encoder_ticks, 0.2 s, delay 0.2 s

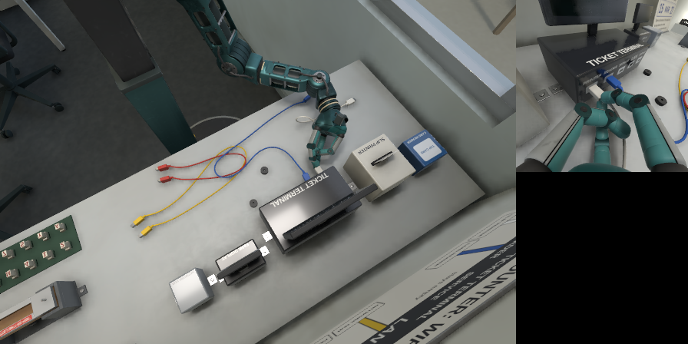R joints 48 12 78 -84 -53 -155, 204 -466 46, -70 -62 -36, -54 78 -31, 16, tips 0 29 106, 6 4 148, -11 6 155. Torso joints 635. Base. Camera -77 -677 798, 15 34 -93, 87 -50 -5
2589,2181,2940,1090,1440,279,16,0,29,106,6,4,148,-11,6,155,635,0,0,2048

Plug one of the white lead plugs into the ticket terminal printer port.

2590,2178,2944,1087,1447,283,1,0,29,104,-5,-3,141,4,-2,147,635,0,0,2048
